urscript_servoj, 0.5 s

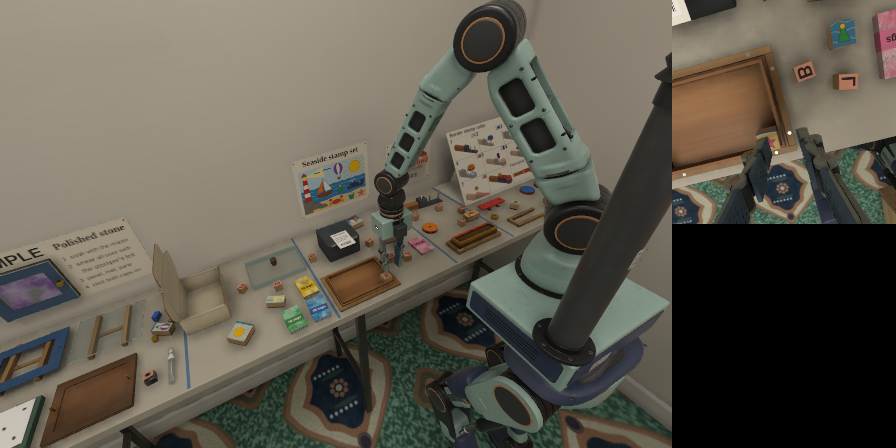R joints -35 29 -6 126 7 25 23, 360 191 872, 0 0 -100, 2 -100 0, 34. Torso joints 379. Base. Camera -219 574 1519, 76 -29 -58, -42 -90 -11
servoj([-0.6108, 0.4985, -0.1007, 2.2059, 0.1155, 0.4411, 0.4020])
rq_move(192)
set_torso([0.379])
set_base([0.000, 0.000, 0.0000])

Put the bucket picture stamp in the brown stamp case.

servoj([-0.2429, 0.3902, -0.0849, 2.3038, 0.0686, 0.4500, -0.0080])
rq_move(185)
set_base([0.000, 0.000, -0.0001])
